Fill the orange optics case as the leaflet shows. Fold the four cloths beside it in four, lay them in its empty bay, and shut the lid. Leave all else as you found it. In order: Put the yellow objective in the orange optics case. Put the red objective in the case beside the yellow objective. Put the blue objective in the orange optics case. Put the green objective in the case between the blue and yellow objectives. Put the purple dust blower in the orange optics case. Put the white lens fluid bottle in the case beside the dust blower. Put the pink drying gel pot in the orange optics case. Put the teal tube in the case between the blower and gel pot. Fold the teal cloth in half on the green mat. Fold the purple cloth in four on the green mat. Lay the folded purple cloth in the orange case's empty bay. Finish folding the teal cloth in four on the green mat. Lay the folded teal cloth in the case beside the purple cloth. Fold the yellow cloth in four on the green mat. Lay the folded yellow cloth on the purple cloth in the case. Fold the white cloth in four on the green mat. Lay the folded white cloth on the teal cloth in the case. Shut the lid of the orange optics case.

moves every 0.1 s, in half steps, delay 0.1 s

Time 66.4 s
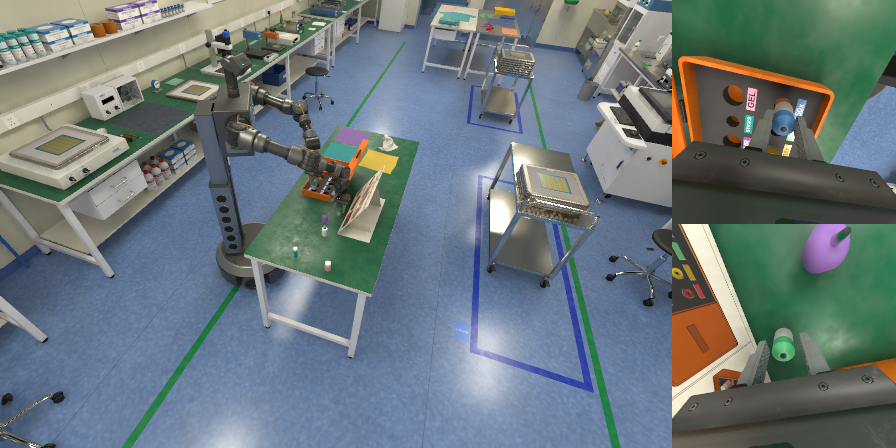C544 R524839625500600500405500533043e479734601 L482826674501600500405500532029e458727722

hold
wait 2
L500500500
L501504499
L501506499
L501508499
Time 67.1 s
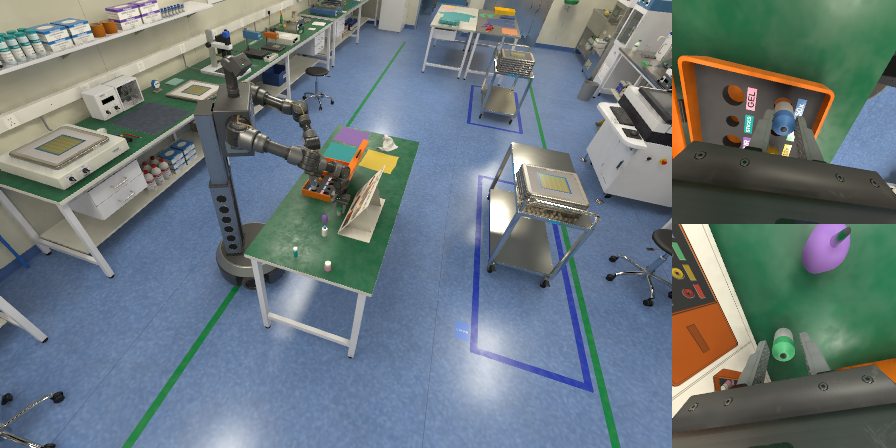C544 R524838625500600500405500533043e479734601 L482827674500600500405500532029e458727722

L501506499
L500504500
hold
L500500500
hold
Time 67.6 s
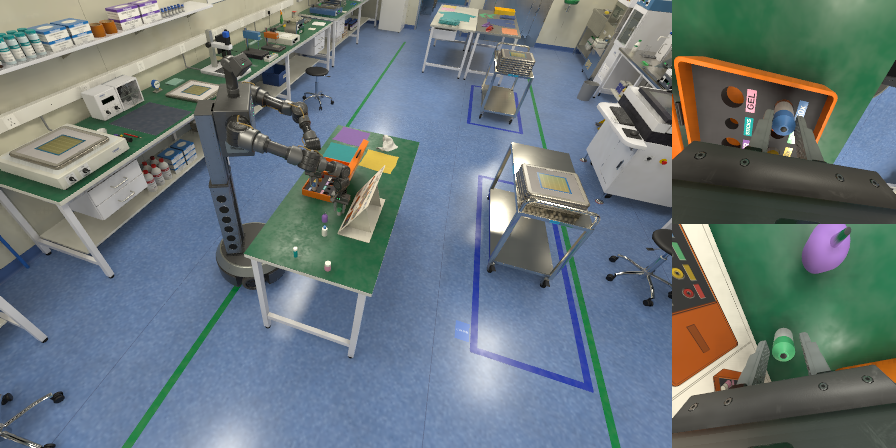C544 R524838625500600500405500533043e479734601 L483828674501600500405500532029e458728721

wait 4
L499498499
hold
hold
hold
L500500500
L500504500
L499508501
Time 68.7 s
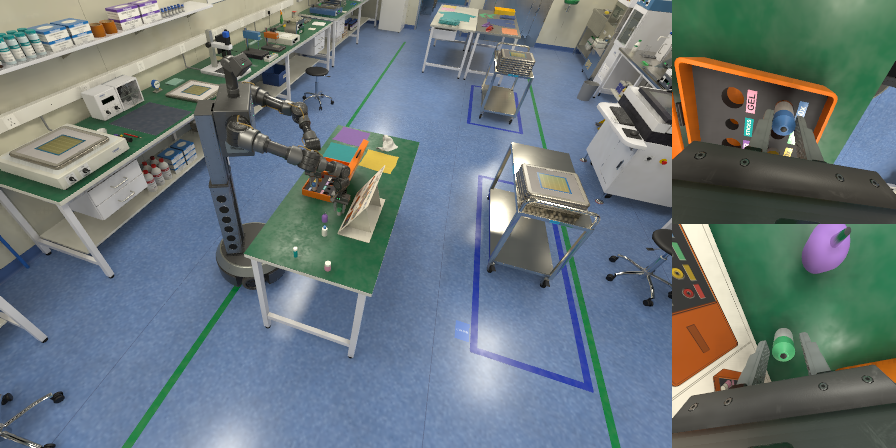C544 R524839625500600500405500533043e479734601 L483828674501600500405500532029e458728721

L499512501
L499514501
L500516500
L501514501
L500512500
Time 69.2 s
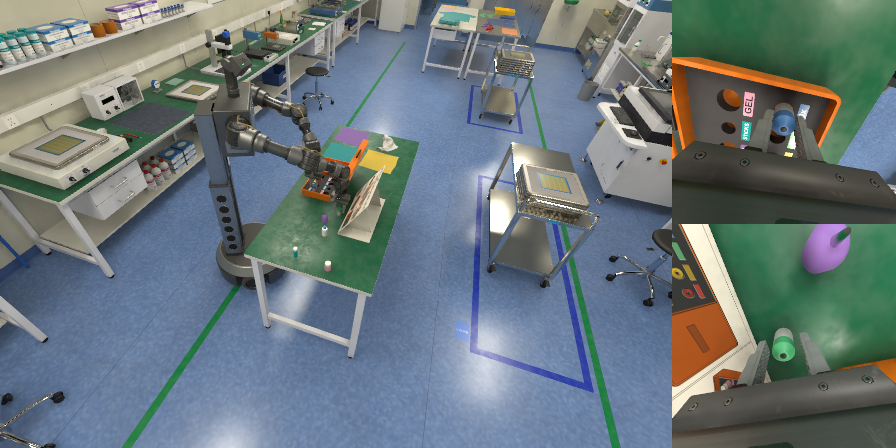C544 R524839625500600500405500533043e479734601 L482831674500600500405500532029e457731720

L499510501e497518503
L499506501e499518501
Le500510503
hold
hold
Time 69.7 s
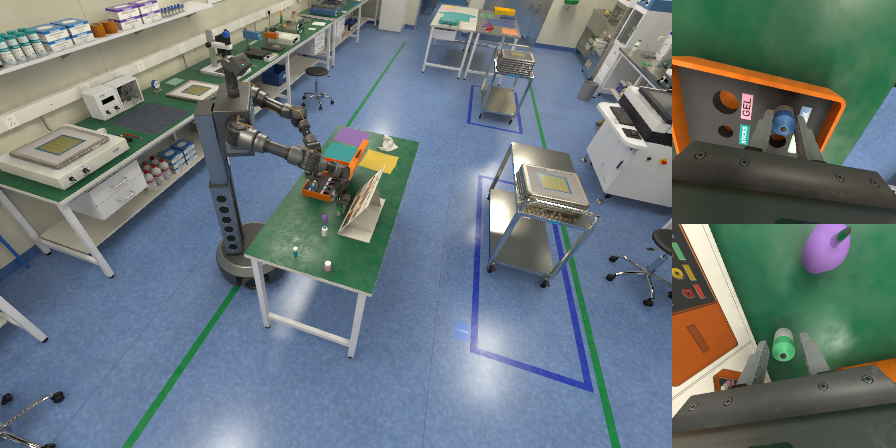C544 R524839625500600500405500533043e479734601 L482834674501600500405500532029e456734720

hold
L500500500500500500515
hold
hold
hold
hold
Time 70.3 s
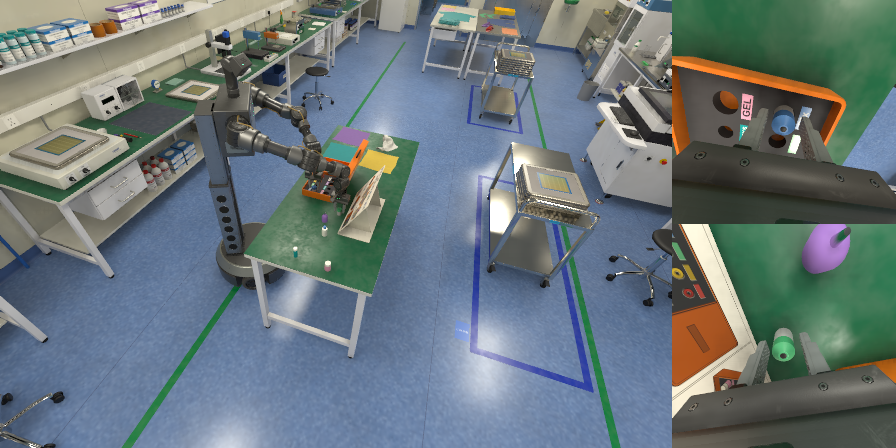C544 R524838625500600500405500533043e479734601 L483834674500600500405500532044e456734720

hold
L500490500
L500478500
L499458501
L499440501
L497430508
L494428522
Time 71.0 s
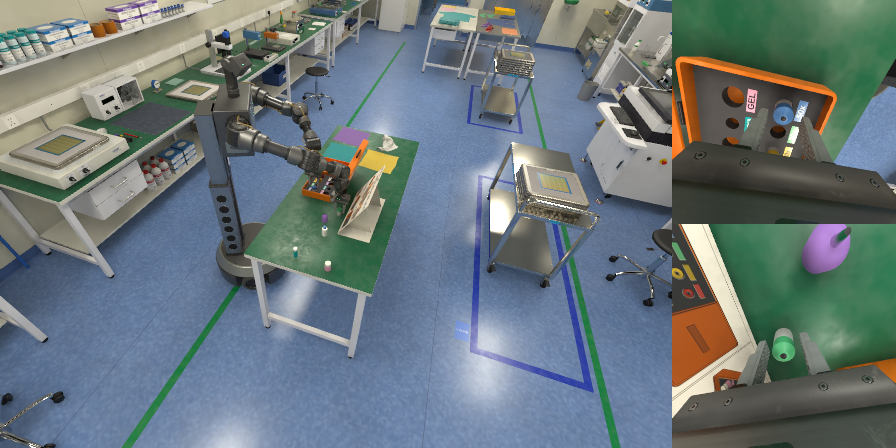C544 R524839625500600500405500533043e479734601 L482826674501600500405501532044e458728722

L488436546
L482446569
L477458584
L476468588e507456592
L475472591e504452589
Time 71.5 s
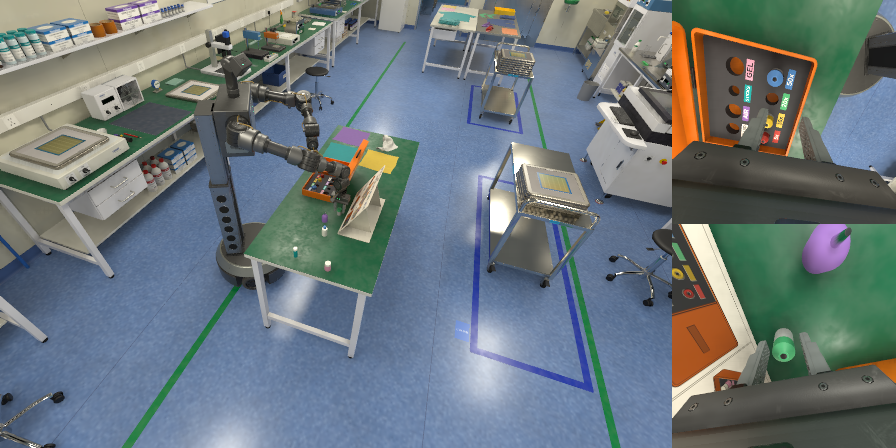C544 R524839625500600500405500533043e479734601 L479810687501600500405501532044e463717740

L474470592
L474470592
L475472591
L475472591
L474472592
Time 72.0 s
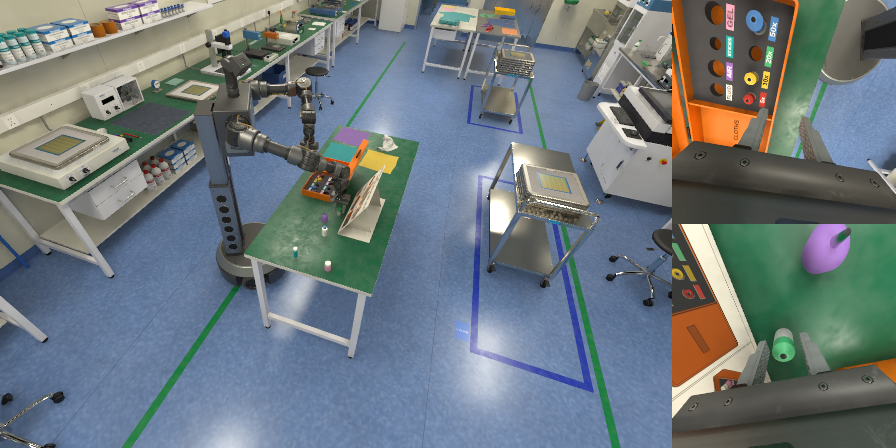C544 R524839625500600500405500533043e479734601 L472802711501600500405501532044e461707765

L474470590
L474470590
L474470590
L476472588
L477470590
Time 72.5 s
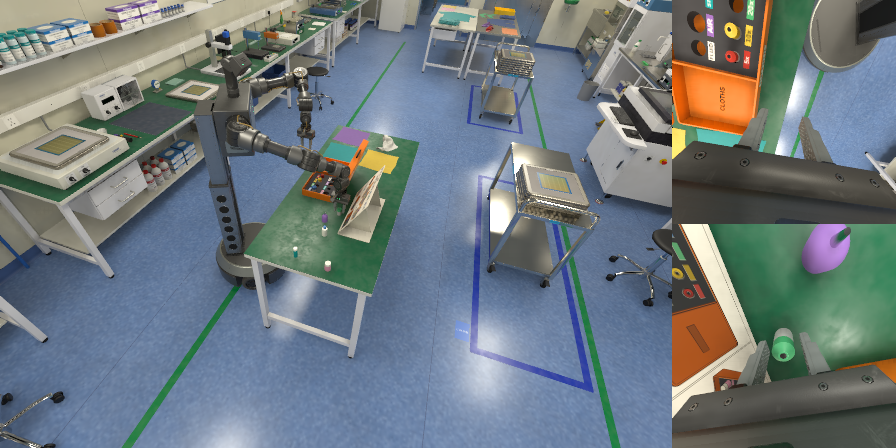C544 R524839625500600500405500533043e479734601 L465794735501600500405501532044e453701789

L474472590e443474580
L474470590e438472577
L476470588e435480571
L479472583e435476563
L479476574e440466547
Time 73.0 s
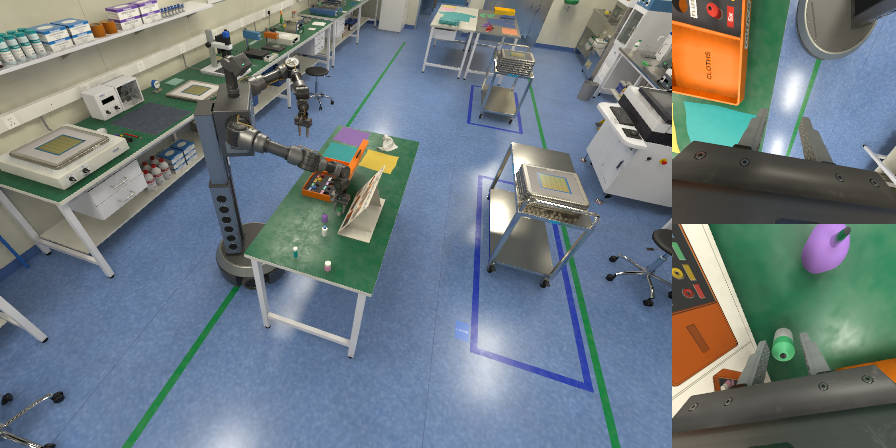C544 R524838625500600500405500533043e479734601 L459786759501600500405501532044e437694811

L485482555e453474535
L489488532e471488522
L495494515
hold
hold
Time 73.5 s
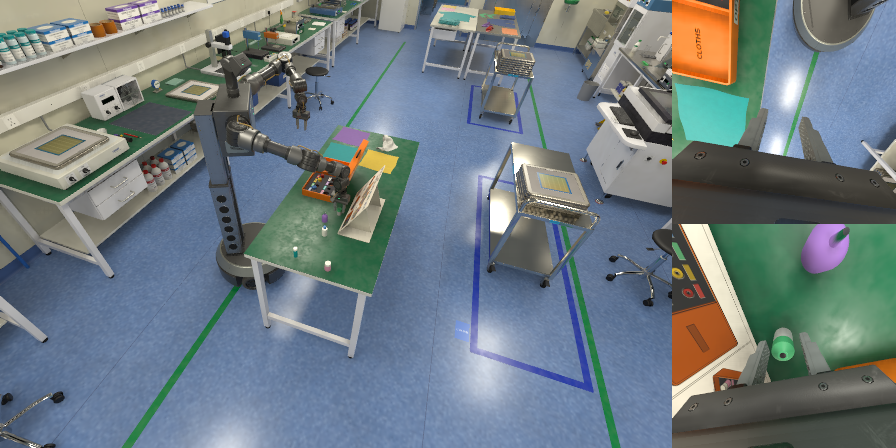C544 R524838625500600500405500533043e479734601 L455782772501600500405501532044e426689819

hold
R500498500500500500496
hold
R500500500
R500500500500500500496
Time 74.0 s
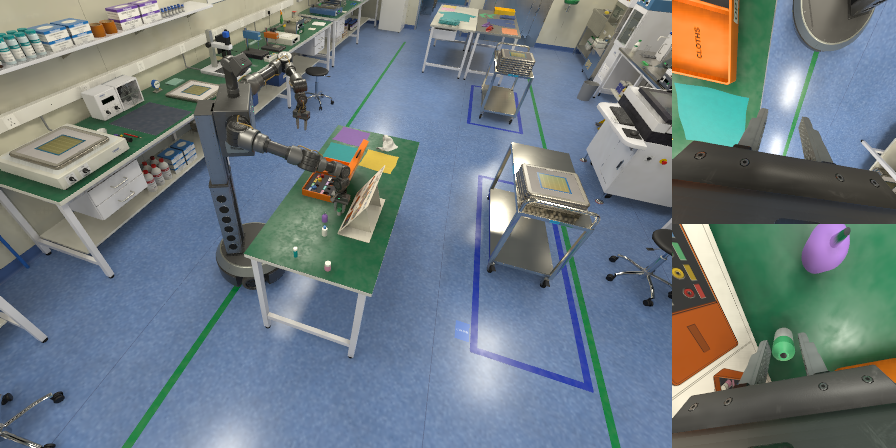C544 R524838625500600500405500533039e479734601 L455782772500600500405500532044e426689819

hold
R500500500500500500496
hold
R500500500500500500496
hold
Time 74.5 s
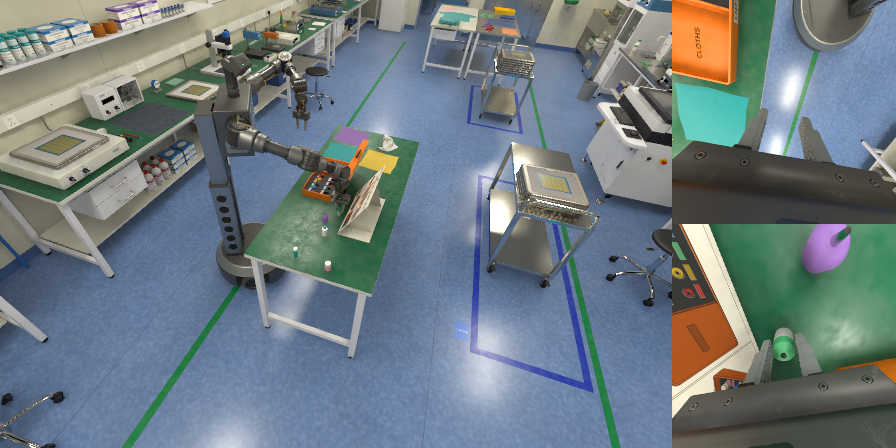C544 R524838625500600500405500533031e479734601 L455782772500600500405500532044e426689819

R499500499500500500496
hold
hold
hold
hold
R500490500
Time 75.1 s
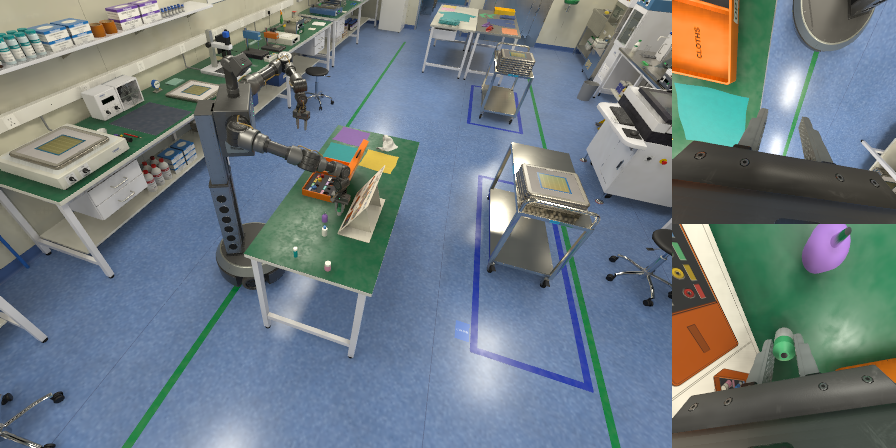C544 R524838625500600500405500533028e479734601 L455782772500600500405500532044e426689819

R499476501
R499454501
R496436498500500500505
R487418495
R472414496
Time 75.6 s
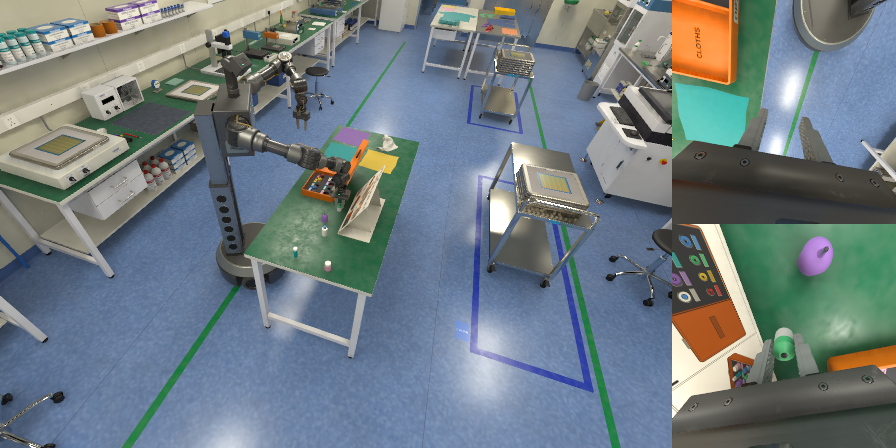C544 R523828625500600500405500533028e480728597 L456782772500600500405500532044e426689819

R449428504e488444449 L499500499
R427446516
R414472528
R408488536
R406496543
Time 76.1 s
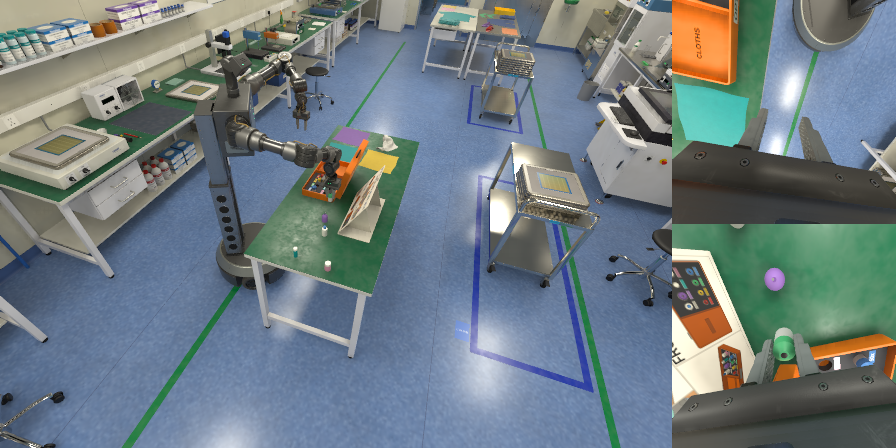C544 R507813629501600500405501533027e477716584 L455782772500600500405500532044e426689819

R411498545
R417500558e510504526
R429500571e518504549
R453498585e523504569
R475500597
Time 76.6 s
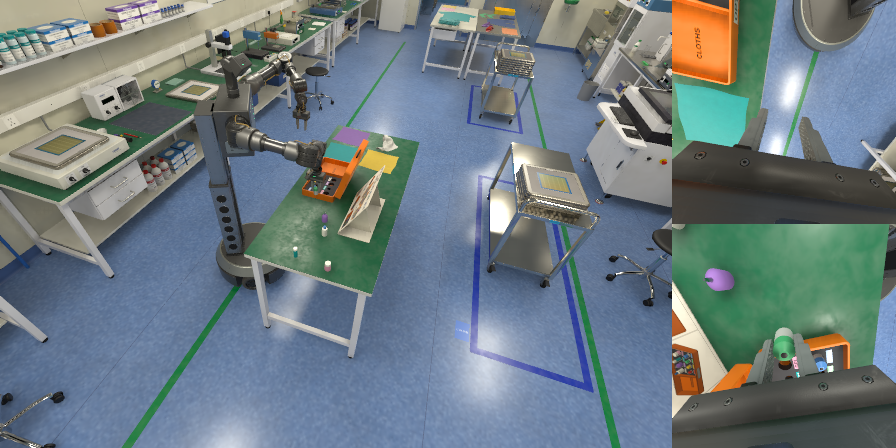C544 R486813644500600500405500533027e478718588 L455782772501600500405500532044e426689819

R493502602
R503502601
R508502599
R509502598
R511508597e499508593
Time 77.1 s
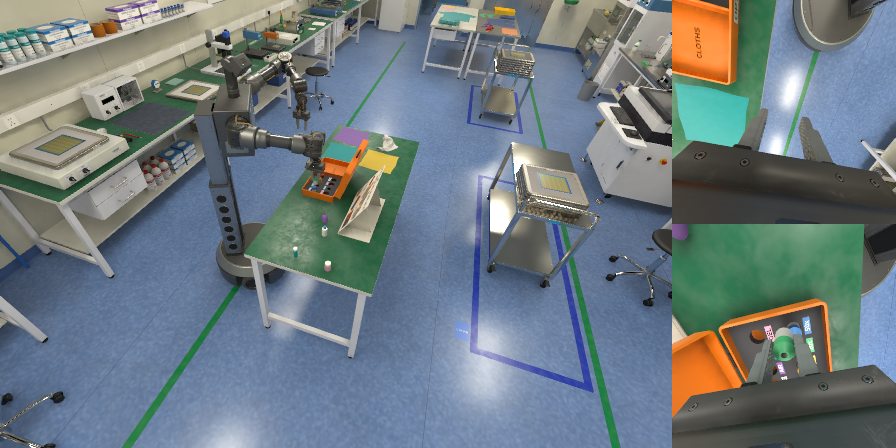C544 R485814670500600499405500533027e483720613 L455782772500600500405500532044e426689819

R508518588e494512585
R506534557e492522556
R502546526e493530531
R501550504
R501544499
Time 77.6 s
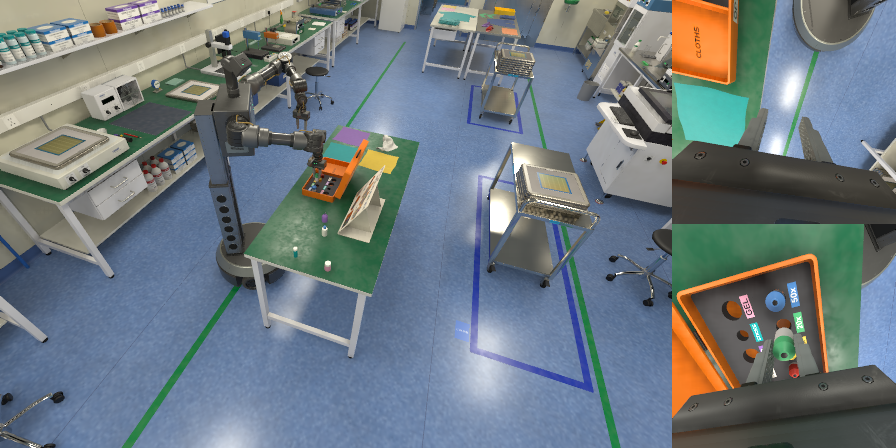C544 R486822686500600499405500533027e482726632 L455783772500600500405500532044e426689819

R500532497
R500520500
R499508501
hold
hold
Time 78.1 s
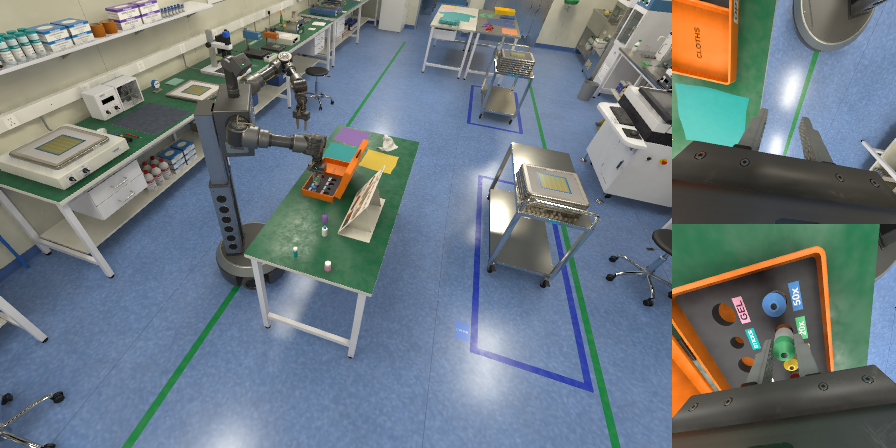C544 R486828686500600500405500533027e481731633 L455782772500600500405500532044e426689819

hold
hold
R500500500
R500504500
R500508500
R500510500
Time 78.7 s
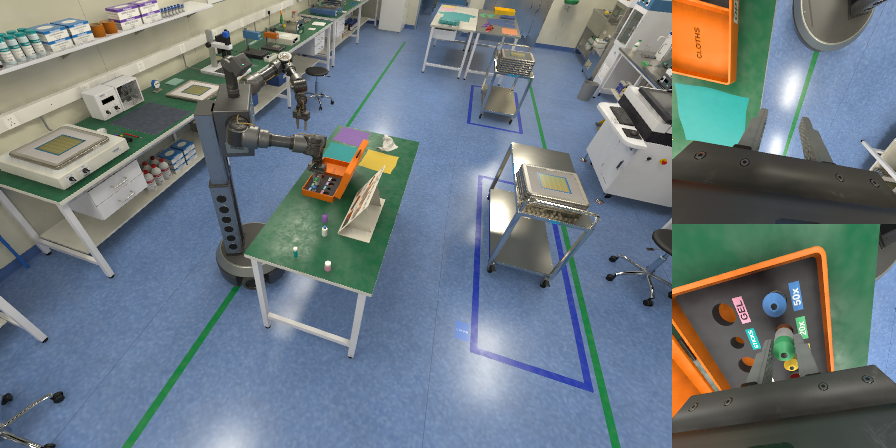C544 R487829686500600500405500532027e481731633 L455782772500600500405500532044e426689819

R500514500
R499516499
R497518500
R500518500
R500516500
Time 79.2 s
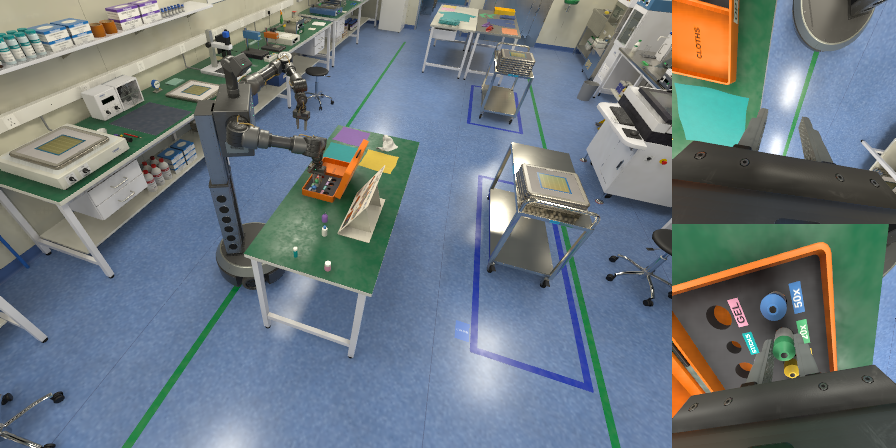C544 R486833686500600500405500533027e480734634 L455782772500600500405500532044e426689819

R499514499
R499510499
R500506500
R500502500
hold
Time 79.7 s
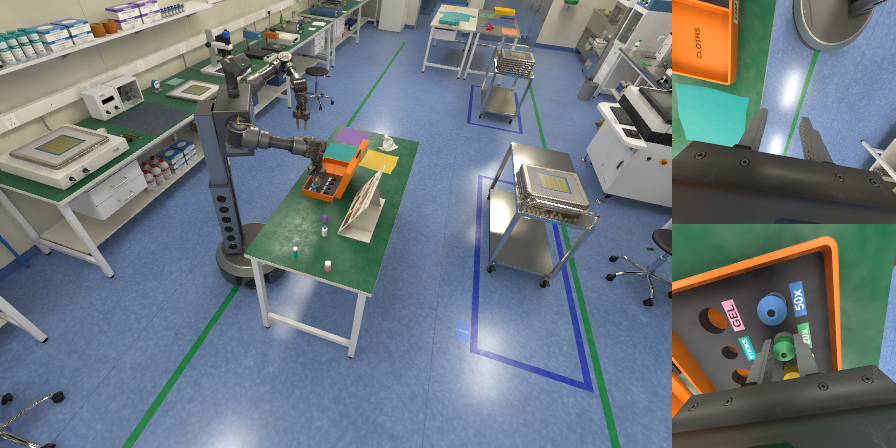C544 R487836686500600500405500533027e480736634 L455782772500600500405500532044e426689819

hold
R500500500500500500517
hold
hold
hold
hold
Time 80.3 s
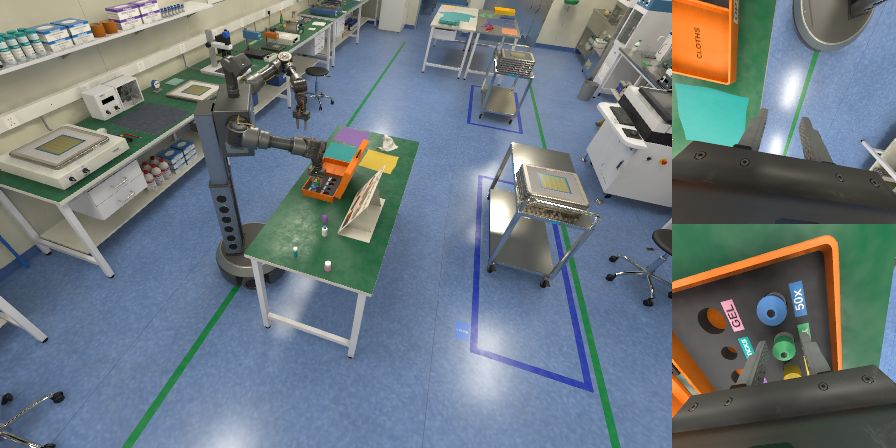C544 R487836686500600500405500533044e479737634 L455782772500600500405500532044e426689819

hold
R500490500
R500478500
R500460500
R499444499e510456490
R500430494
R499426484
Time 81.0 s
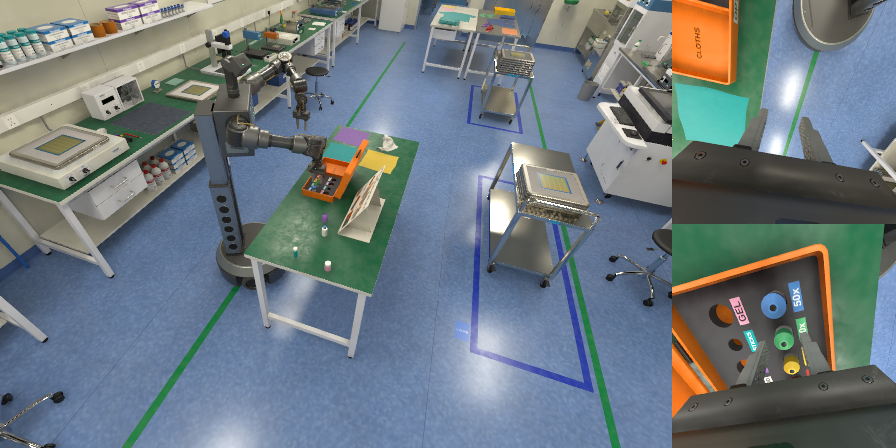C544 R487828686500600500405500533044e481731633 L455782772500600500405500532044e426689819

R500436462
R500450435500500500503
R500466415
R501478407501500501504
R498486407e495480409
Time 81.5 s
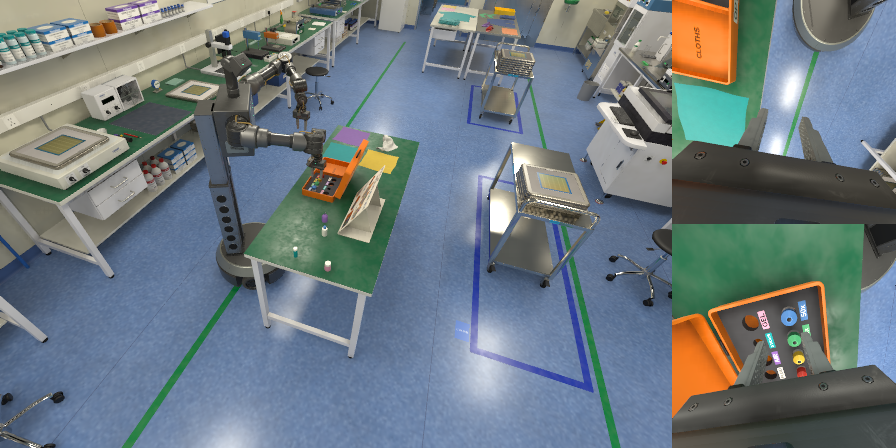C544 R487813674501600500405501532047e483720618 L455782772500600500405500532044e426689819

R499486408
R501486407
R501486404499500501503
R504486404
R508488405
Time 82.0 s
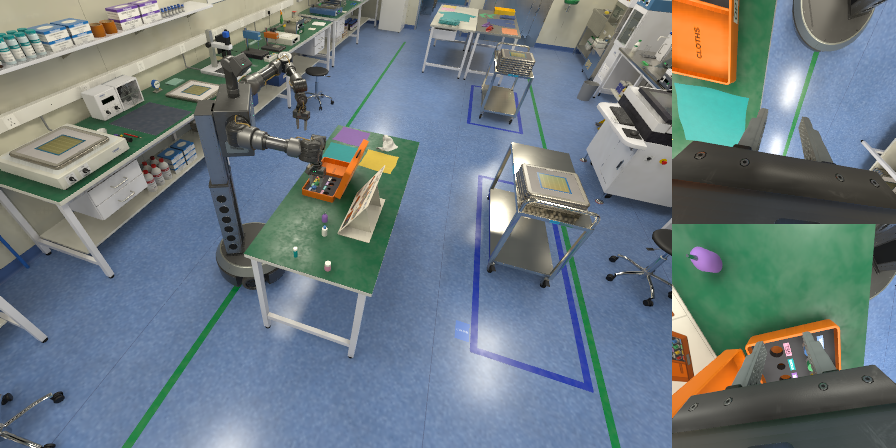C544 R487809649500600500405500532051e480716593 L455782772500600500405500532044e426689819

R513490408
R522490409e467486427
R533492412e467486438
R541496418e474488448
R547500424e479490462
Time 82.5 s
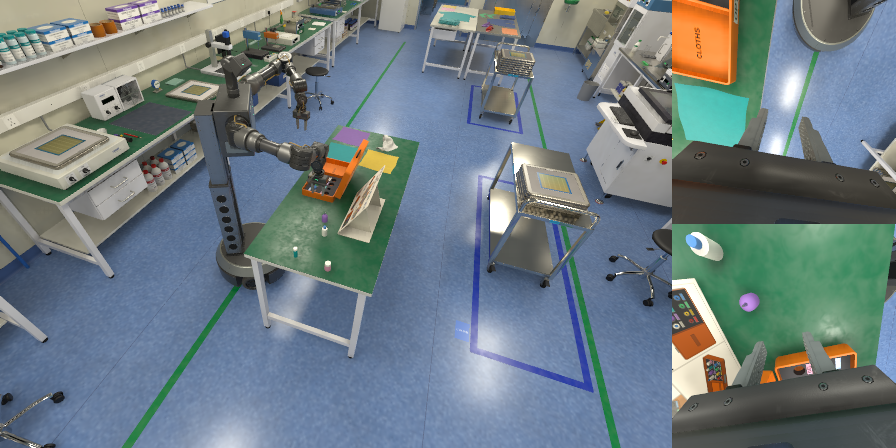C544 R492806624500600500405500532051e471713572 L455782772500600500405500532044e426689819

R546500435
R536498453
R521498472
R510498488
hold
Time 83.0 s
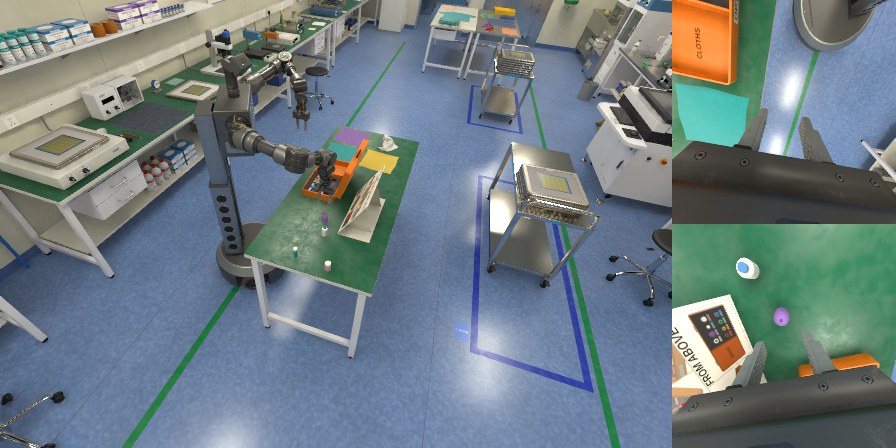C544 R502806609499600500405499532051e467712566 L455782772500600500405500532044e426689819

hold
hold
R497506500 L500504500
R497518500e499518499 L500518500e500516500
R500534500e499536499 L500534500e500534500
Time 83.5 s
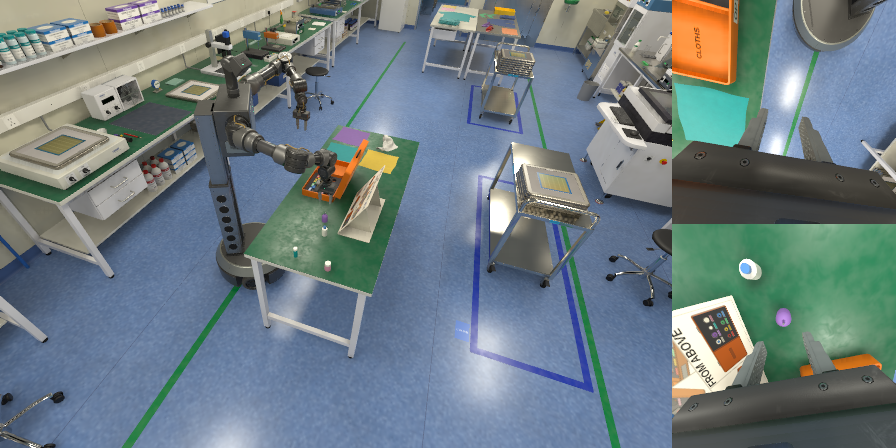C544 R502807609500600500405500532051e467712566 L455783772500600500405500532044e426690819

R500546500e500546500 L500546500e500546500
R501550501e500548500 L500550500e501548501
R500548500e500544500 L500548500e503546500
R500538500e500536500 L500538500e500538500
R500524500e499528499 L499524501e497528500
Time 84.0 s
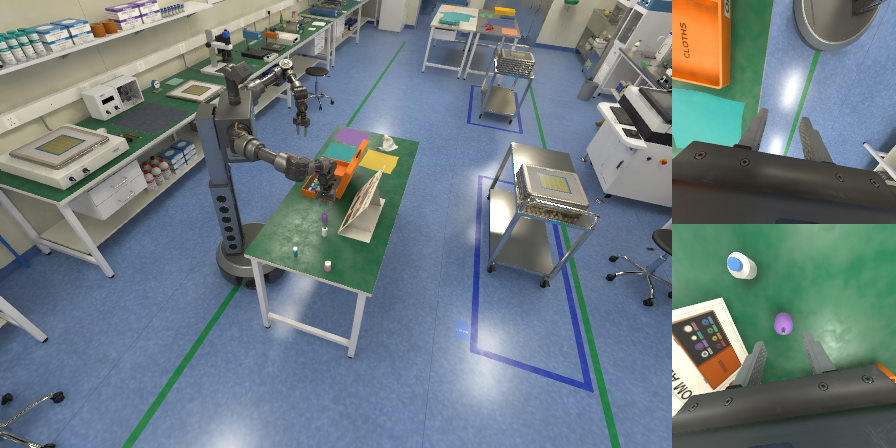C544 R502818609500600500405500532051e467723566 L456794772500600500405500532044e426701819

R500508500 Le496510498
hold
L499500499
hold
hold
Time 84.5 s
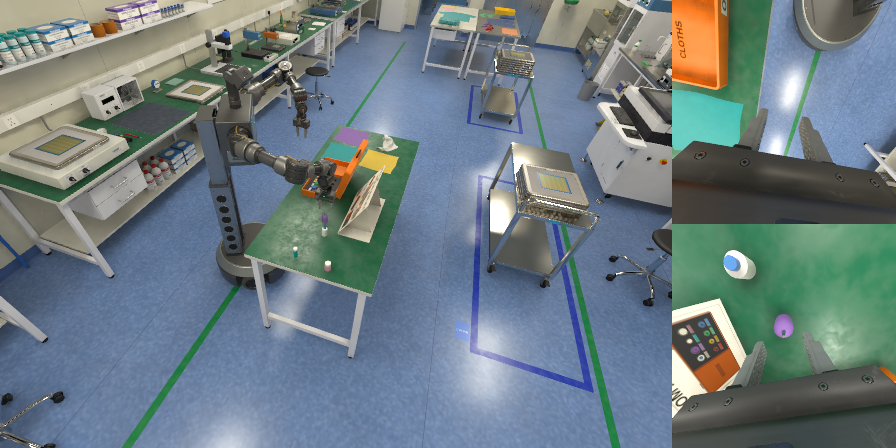C544 R502821609500600500405500532051e467727566 L455797772501600500405500532044e426704819

R500506500
R500514500
R500526500
R499538499
R499544499
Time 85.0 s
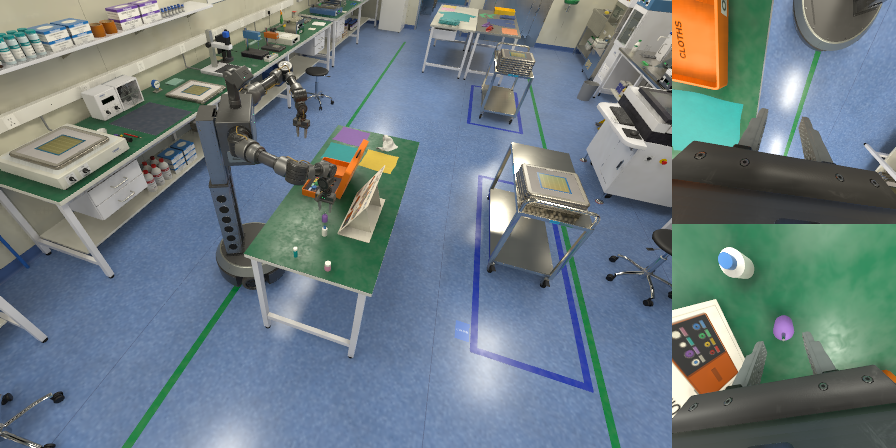C544 R502825609499600500405500532051e468728566 L455797772501600500405500532044e426704819

R500546500
R499546501
R499542501500498497500
R500530500
R500518500500500500500
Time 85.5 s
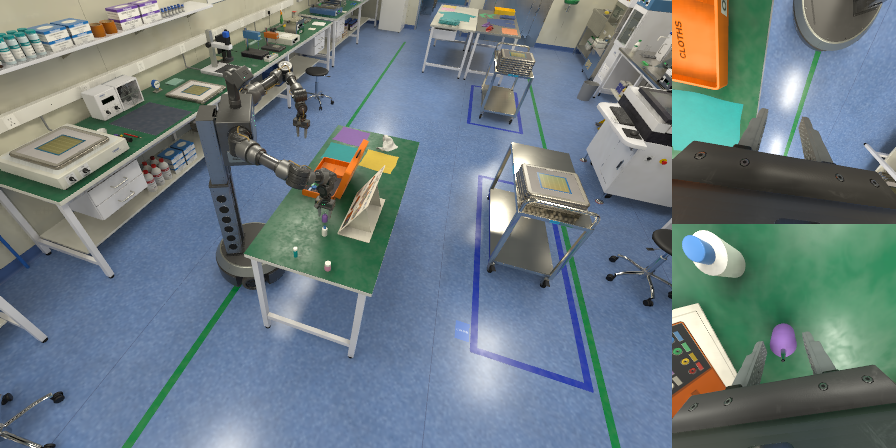C544 R502837609500600500405500532051e468736568 L455797772500600500405500532044e426704819

R500508500
hold
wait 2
R500500500500500500496
hold
hold
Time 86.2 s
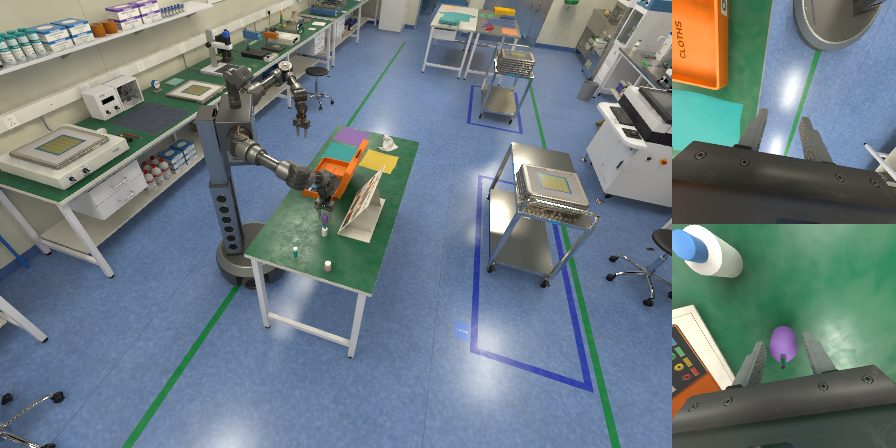C544 R502839609500600500405500532051e469737569 L455797772500600500405500532044e426704819

R500498500500500500496
hold
R500500500500500500496
hold
R500500500500500500496
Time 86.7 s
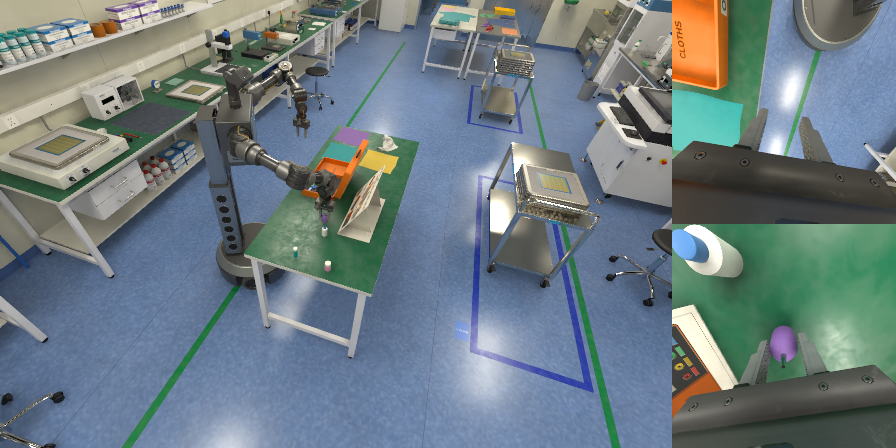C544 R502839609500600500405500532039e469737569 L455797772500600500405500532044e426704819

hold
R500500500500500500496
hold
R500500500500500500496
hold
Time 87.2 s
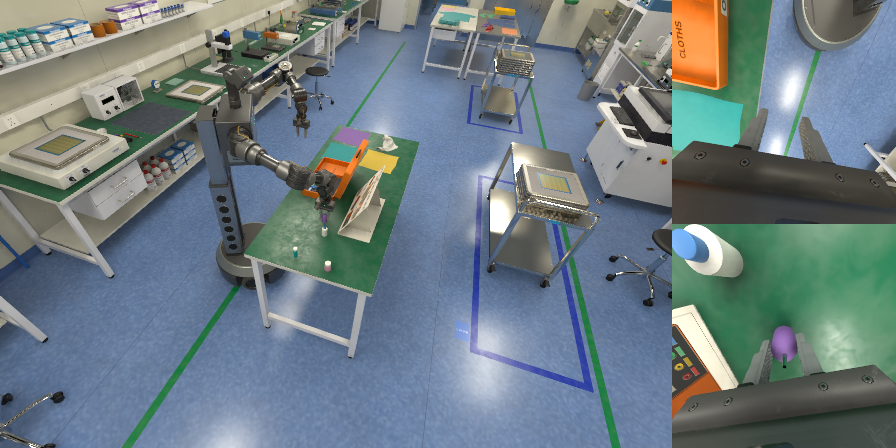C544 R502839609500600500405500532033e469737569 L455797772500600500405500532044e426704819

R500500500500500500496
R500500500500500500496
R499500501500500500505
hold
R500500500500500500505
hold
